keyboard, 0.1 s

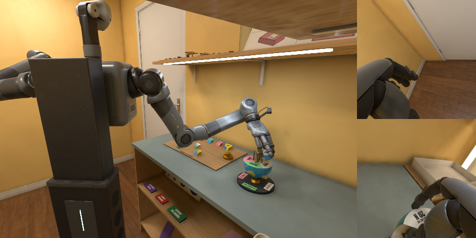R 377 328 703, 25 95 -18, -20 -13 -97, 70, tips 17 30 123, 27 81 125, 6 153 101, -16 84 120. L -756 97 1134, 1 100 0, -6 0 -100, 96, tips 17 13 122, 29 -106 123, 6 -107 125, -18 -107 121. Base. Camera 495, 0 25 97, 100 1 0

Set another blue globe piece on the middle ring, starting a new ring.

R> f9 x15
